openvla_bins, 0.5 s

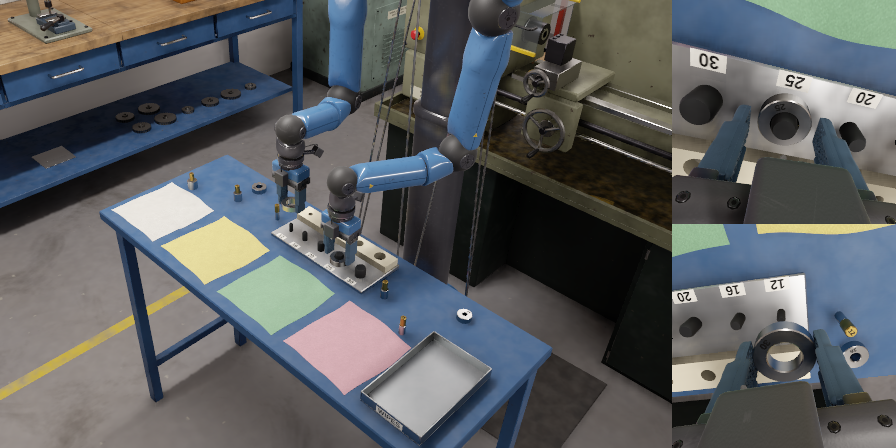R -120 -57 1819, -3 80 59, -76 -40 52, 54. L 10 77 1750, -2 80 60, -75 -40 52, 60. Base. Camera 1141, 3 -80 -59

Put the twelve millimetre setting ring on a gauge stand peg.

128 128 128 128 128 128 121 153 107 93 127 127 129 163 128 128 128
